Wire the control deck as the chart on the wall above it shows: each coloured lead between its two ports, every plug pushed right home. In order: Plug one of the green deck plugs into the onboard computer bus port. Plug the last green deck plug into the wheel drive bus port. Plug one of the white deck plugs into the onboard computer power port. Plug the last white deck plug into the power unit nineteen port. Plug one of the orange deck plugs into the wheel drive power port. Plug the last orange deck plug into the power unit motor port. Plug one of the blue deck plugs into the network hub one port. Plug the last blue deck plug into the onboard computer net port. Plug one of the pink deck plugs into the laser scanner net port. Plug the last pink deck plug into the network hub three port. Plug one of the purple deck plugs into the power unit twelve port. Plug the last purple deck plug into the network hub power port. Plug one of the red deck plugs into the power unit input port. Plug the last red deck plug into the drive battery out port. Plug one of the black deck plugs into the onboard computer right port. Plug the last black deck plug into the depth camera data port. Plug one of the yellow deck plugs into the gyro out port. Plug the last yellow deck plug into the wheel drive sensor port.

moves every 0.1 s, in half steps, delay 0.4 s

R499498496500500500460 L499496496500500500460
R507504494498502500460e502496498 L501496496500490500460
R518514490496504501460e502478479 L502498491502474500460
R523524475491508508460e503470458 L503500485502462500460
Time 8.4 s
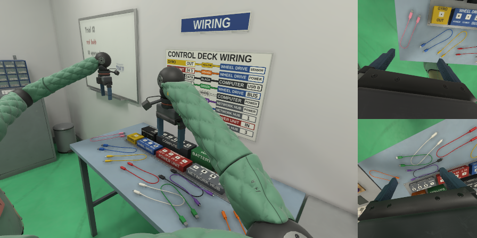C520 R492581402500600500439500579110e539580299 L391576532500600500561500421110e280574505

R519532455488510519460e503466438 L506500478502456500461
R505532456495514534469e503496430 L510500471504456499500
R490530472507520550500e504544432 L517504464505454497500
R481524488518528564500e500580433 L526504460504452491500
R483510496525536570500e494588424 L537504455502452483500
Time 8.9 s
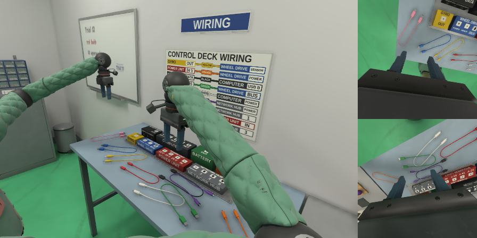C520 R495585399496600495442502581056e540575293 L392576530500600501576500435046e280574505

R490494500526542574500e489592412 L544508450500452480500
R500472502527548576500e483580410 L546502447499452476500
R518458506525554578500 L545504445496450474500
R537442508525558580500 L545500445494450473500
R560434512524562581500 L548498447490450472500
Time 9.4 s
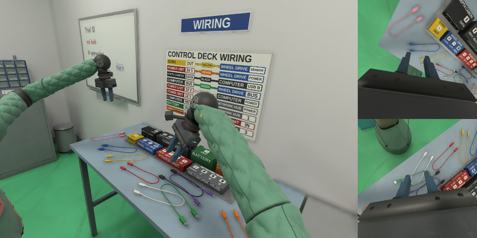C520 R493591394449585512470469590035e540585272 L399578521507600505596495472035e280574505

R583428515520564582500 L546496449485450470500
R607428520516564583500e472544438 L546492455481452469500
R630434523514566585500 L546488459477452470500
R647448526510568584500 L563498450474458473500e527504511
R659464527506568585500 L589520430468464476500e551506520
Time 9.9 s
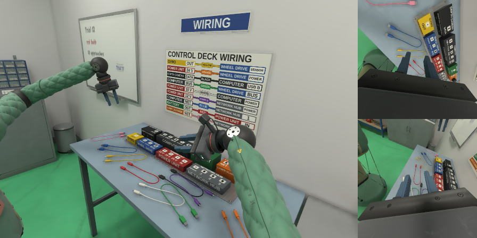C520 R502579397426531560543454577035e533603248 L411579507527596507594472517035e280575505

R668488529502568585500 L611538415463472479500
R668514531498568584500 L619546409460478484500
R648532530496560575500 L610544411463484490500
R607538524494546557500 L586534426472492492500
R576540520491538545500e513468512 L567526441478496492500e567518514
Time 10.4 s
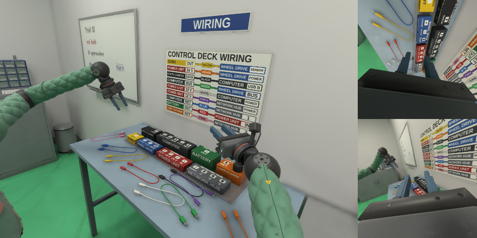C520 R537566403470483594595504531035e527610234 L429581493547588500572462558035e284576507

R567538516490534541500e521418522 L560524444480498494500
R570556522485538544500 L563526441485502495500
R574568521483540547500 L565530441487508495500
R570574520481540547500 L565530441489510494500e575528508
R559578518479540543500 L570532434489512494500e585528506
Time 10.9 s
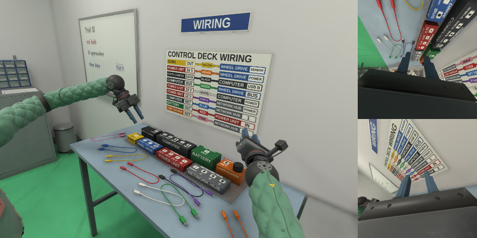C520 R567574410520484597584553492035e529602234 L453591474555582482562475574035e304582512

R548594516471546545500 L585540412486514493500e605536504
R545612509462554551500 L601552390482516494500
R531616493453558549500 L605560379481516496500
R518602471450560542500e518442603 L600560376483516496500
R507582445446562534500 L591562370485516497500
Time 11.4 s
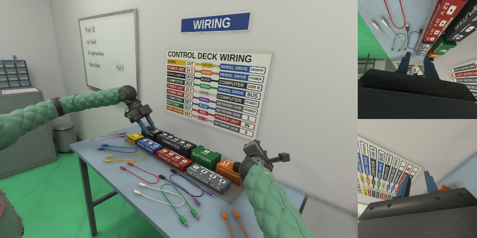C520 R584593415551511585551576460035e534582242 L471600458556577468567481572035e322587515

R502558424445562528500 L579562364485516497500
R495540401443562522500 L569562362487516499500e624568457
R492520385443562518500 L558560359487516499500e611560456
R484502377446562516500 L540558361490516500500
R477490372450560513500 L520558365493516504500
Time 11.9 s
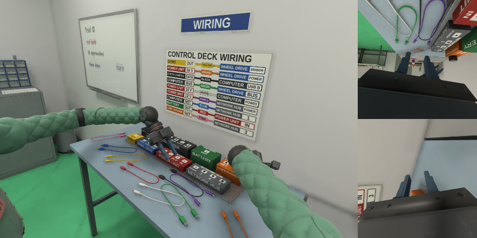C520 R592619407571560536491559420035e538567261 L497616426551569449577490564035e355600511

R468484372452556514500e500484529 L500556369495518507500
R467482384458550513500e498472527 L490548379497518507500
R477484431473532508500 L488526427499512504500
R488492480 L493506477
R492496502497502503500
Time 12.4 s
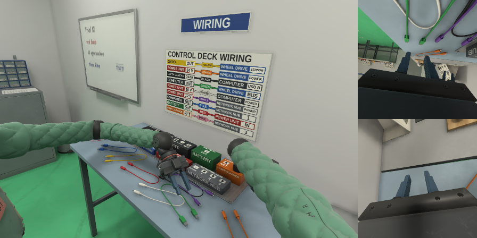C520 R589624376562571467440516422035e538560271 L508632390541564436585497552035e382614500

hold
hold
R498498500
hold
R496496501 L496496501
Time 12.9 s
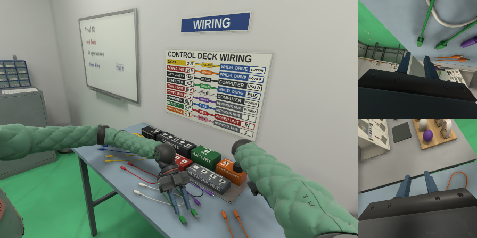C520 R585622364549568445426500433035e538555272 L506638377535565432589500546035e391619494

R494494501 L496494501
hold
hold
hold
L496504501502500500500
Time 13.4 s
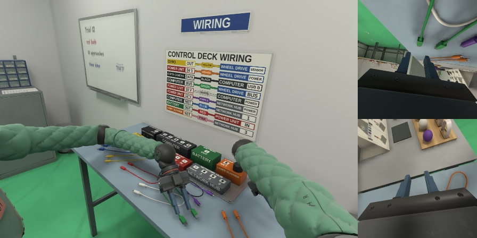C520 R585622364549568445426500433035e538555272 L506637377535565433589500546035e391619494

L496514499504500501500
L496526499507500505500
L498532498509500504500
R498496500 L498532500507500503500
L498526500504500501500
L496520501e503506495
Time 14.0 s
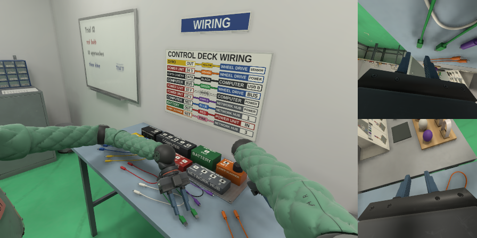C520 R585622364549568445426500433035e538555272 L506639377534567434589500546035e391619494

L496510499500500500465
L498502500
hold
hold
L496494499
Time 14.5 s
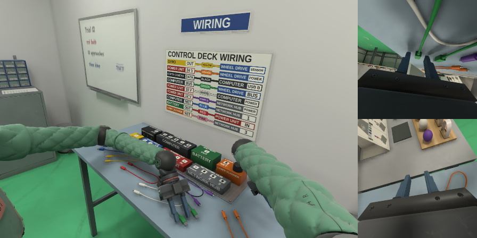C520 R585622364549568445426500433035e538555272 L506647377533570437589500546035e392620493

L496482501502502498500
L495464503503504495500
L488432513509514486500
L482404522515524474500
L475382536522538460500e481444527
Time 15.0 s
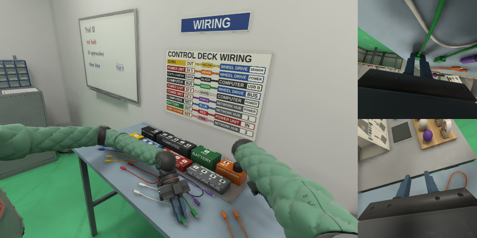C520 R585622364549568445426500433035e538555272 L506647377533570437589500546014e392620493

L468376542527546453500e475440528
L464370551530550451500e467438530
L462370551532552450500
L463374555533550452500
L463374557533550452500
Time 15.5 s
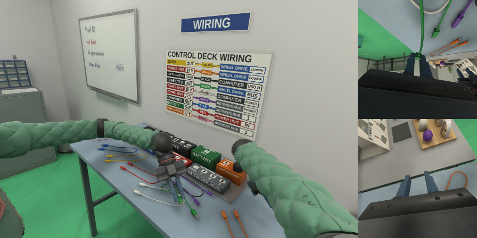C520 R585622364549568445426500433035e538555272 L502626383536570439593474525014e390610497

L464378553531548454500
L469380548530544459500e478456513
L477386534525536466500e493456506
L484386522521530473500e504452501
L492392510516524478500
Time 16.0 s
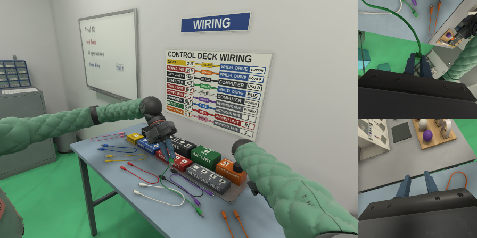C520 R585622364549568445426500433035e538555272 L493593397540571442572436472014e380594505

L495394505514520481500
L495394503514520481500
L495394503513520483500
L495396503513518483500
L495396503515518483500e522448487
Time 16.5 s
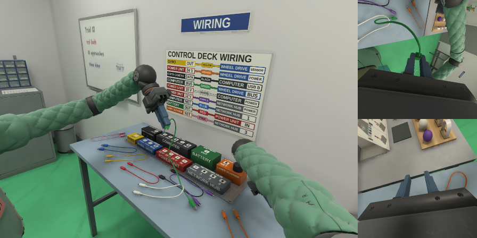C520 R585622364549568445426500433035e538555272 L489564404542571444541430442014e378581506

L495398503515518483500e523448485
L495406503513516485500
L497428503510512488500
L496450501506508490500
L496474501
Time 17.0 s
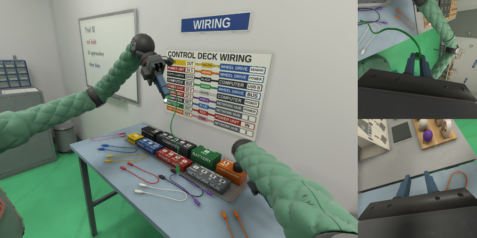C520 R585622364549568445426500433035e538555272 L489537405544571445519433428014e384567504

hold
hold
hold
hold
hold
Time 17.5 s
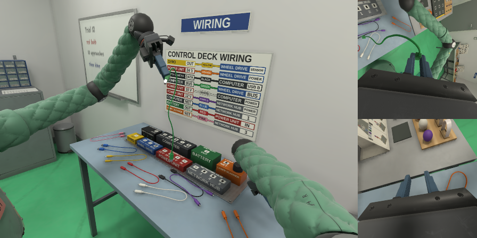C520 R585622364549568445426500433035e538555272 L488524405545571446507437423014e387558501

R496494499
hold
hold
hold
hold
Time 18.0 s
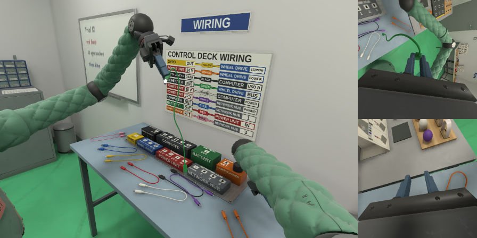C520 R585622364549568445426500433035e538555272 L488524405545571446508437423014e387559501

hold
hold
L496496501500502500500
hold
hold
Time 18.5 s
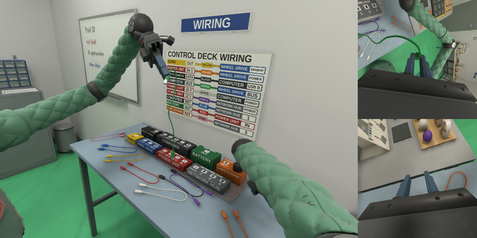C520 R585621364549568445426500433035e538555272 L488524405545571446508437423014e387559501

hold
hold
hold
hold
hold
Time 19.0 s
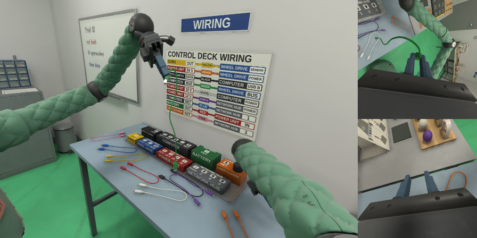C520 R585621364549568445426500433035e538555272 L488524405545571446507437423014e387559501

hold
hold
hold
hold
hold
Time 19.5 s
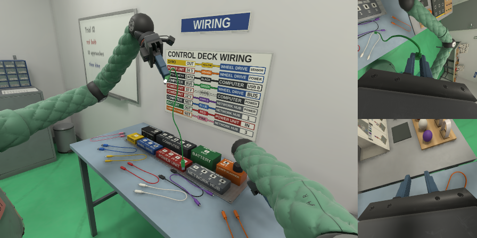C520 R585621364549568445426500433035e538555272 L488524405545571446507437423014e387559501

hold
hold
hold
hold
hold
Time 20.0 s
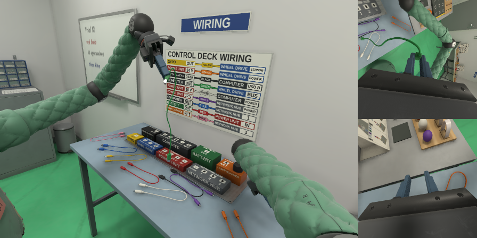C520 R585621364549568445426500433035e538555272 L488524405545571446507437423014e387559501

hold
hold
hold
hold
hold
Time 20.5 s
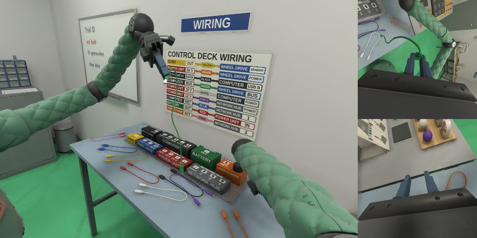C520 R585621364549568445426500433035e538555272 L488524405545571446507437423014e387559501

hold
hold
hold
hold
hold
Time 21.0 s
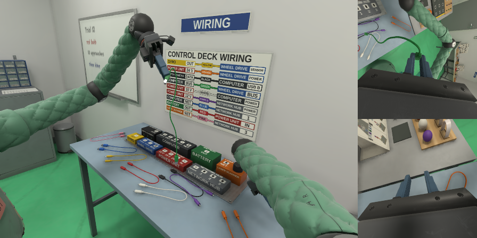C520 R585621364549568445426500433035e538555272 L488524405545571446507437423014e387559501

hold
hold
hold
hold
hold
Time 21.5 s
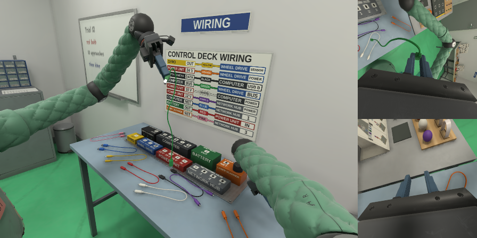C520 R585621364549568445426500433035e538555272 L488524405545571446507437423014e387559501

hold
hold
hold
hold
hold
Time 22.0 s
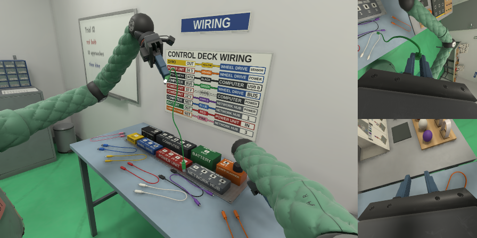C520 R585621364549568445426500433035e538555272 L488524405545571446507437423014e387559501

hold
hold
hold
hold
hold
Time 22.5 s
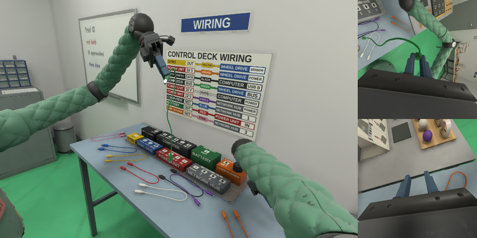C520 R585621364549568445426500433035e538555272 L488524405545571446507437423014e387559501

hold
hold
hold
hold
hold
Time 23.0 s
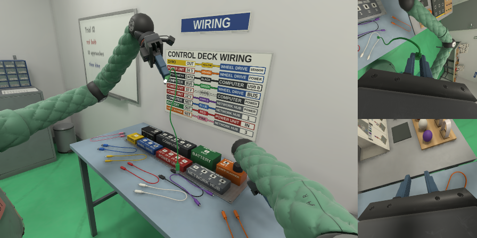C520 R585621364549568445426500433035e538555272 L488524405545571446507437423014e387559501

hold
hold
hold
hold
hold
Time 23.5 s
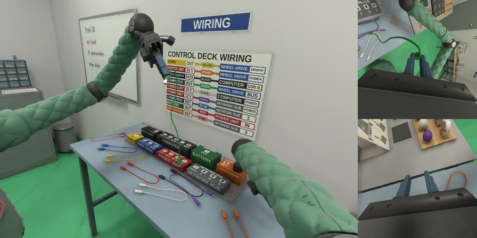C520 R585621364549568445426500433035e538555272 L488524405545571446507437423014e387559501

hold
hold
hold
hold
hold
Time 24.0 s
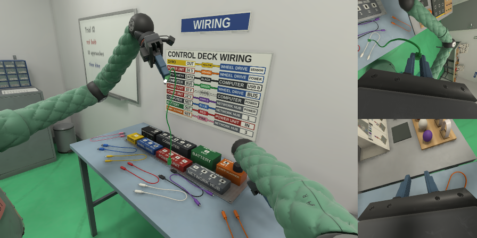C520 R585621364549568445426500433035e538555272 L488524405545571446507437423014e387559501

hold
hold
hold
hold
hold
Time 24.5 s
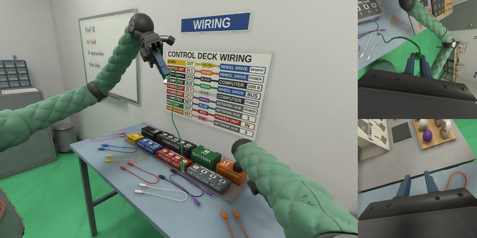C520 R585621364549568445426500433035e538555272 L488524405545571446507437423014e387559501

hold
hold
hold
hold
hold
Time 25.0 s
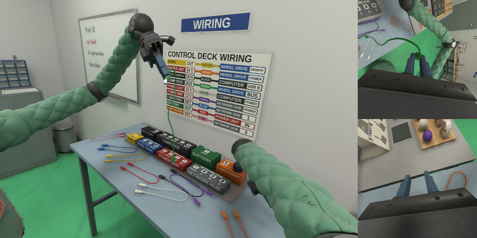C520 R585621364549568445426500433035e538555272 L488524405545571446507437423014e387559501

hold
hold
hold
hold
hold
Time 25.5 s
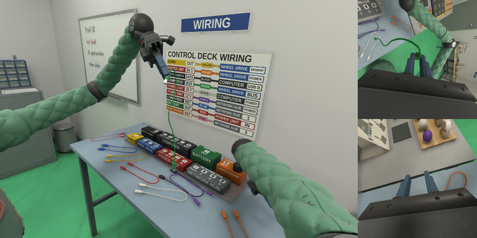C520 R585621364549568445426500433035e538555272 L488524405545571446507437423014e387559501

hold
hold
hold
hold
hold
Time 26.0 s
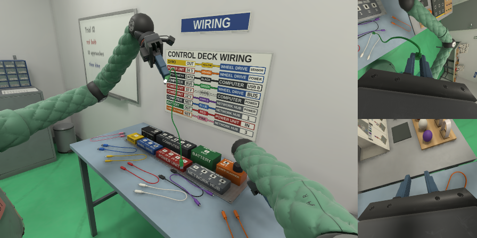C520 R585621364549568445426500433035e538555272 L488524405545571446507437423014e387559501

hold
hold
hold
hold
hold
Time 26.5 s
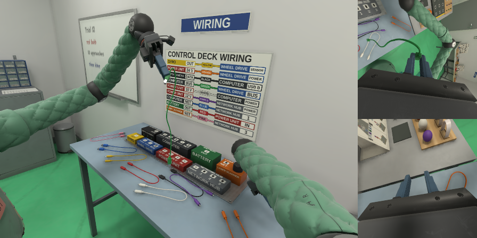C520 R585621364549568445426500433035e538555272 L488524405545571446507437423014e387559501

hold
hold
hold
hold
hold
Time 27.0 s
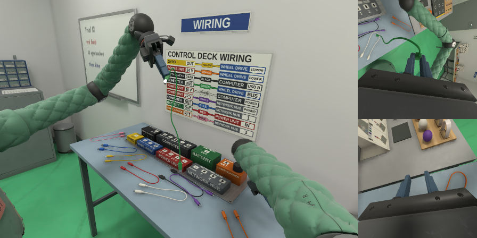C520 R585621364549568445426500433035e538555272 L488524405545571446507437423014e387559501

hold
hold
hold
hold
hold
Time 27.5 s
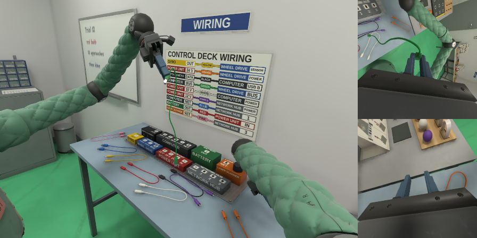C520 R585621364549568445426500433035e538555272 L488524405545571446507437423014e387559501

R498496500500500500540 L501500496503502497500
R498496500500500500540 L506502489507508492500
R498496500500500498540 L514504479510514488500
R498496498500500498540 L520506471515520483500
R496496499500500500539 L527510464518522480500
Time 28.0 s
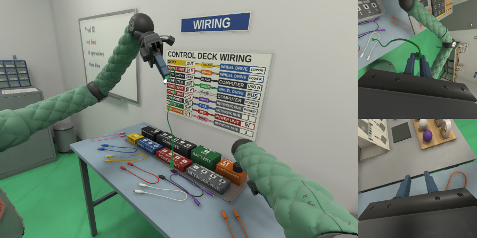C520 R585621364549568445426500433035e538555272 L488524405545571446507437423014e387559501

L527510464518524478500
R496496501 L527510464518524478500
L525510466520524477500
L527510464520524477500e537510480
L527510465520524479500
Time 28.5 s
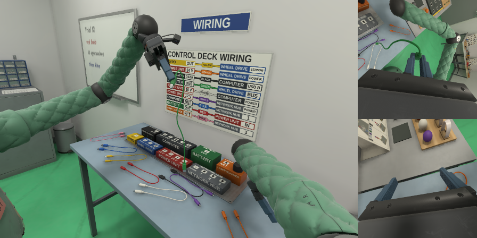C520 R585621364549568445426500433110e538555272 L494527398546571447486447416014e394560498

L529508463520524479500
L527510465520524479500
L524522468518524480500
L517538476517522482500
L509562486515518484500
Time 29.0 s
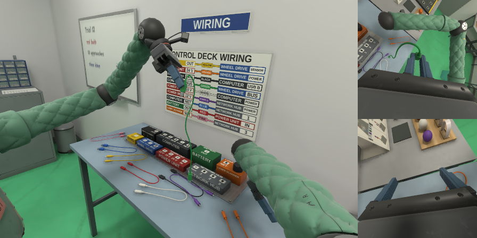C520 R585621364549568445426500433110e538555272 L502530389548571449459467415014e403560492

L503580495514516487500
L498592500512514487500e487566515
L495598503510512490500
L481600514509510492500
R494496501 L463596528507508494500
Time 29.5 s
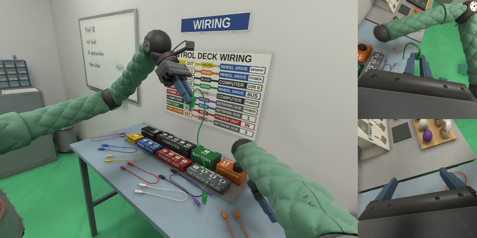C520 R585621364549568445426500433110e538555272 L508541382550571451439488421014e409565489

R479498507500498500500e500488518 L444590543
R456498514500496500500e496468529 L428588556502502498500
R421496523500494500500e493458536 L419586562
R390496532500494500500e493460544 L418588565
R373498538500492500500e496474548 L420586564
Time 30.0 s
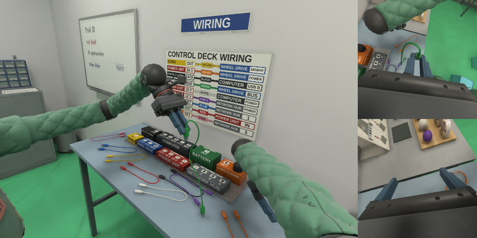C520 R584622364549568445426500433110e538555272 L504567386551571452432500427014e402582495

R367502539500492500500e493468561 L421586562
R365504539500492502500e489462572 L421588562
R361500540500492502500e486458579 L420588564
R363500540500490502500e480454588 L420584564
R363502540500490500500e479462594 L420586564
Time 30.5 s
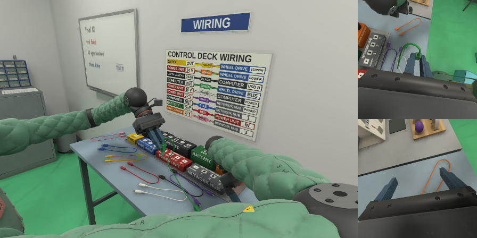C520 R561622371553567449430500428110e536545278 L484590402552571452431500427014e374599506

R371500538500492500500e470454600 L425580559
R377504537500494502500e467460603 L432576554
R390504532500494502500e473478592 L447558540
R409508526500496502500e483502575 L467538526
R436506516e488506558 L486518511
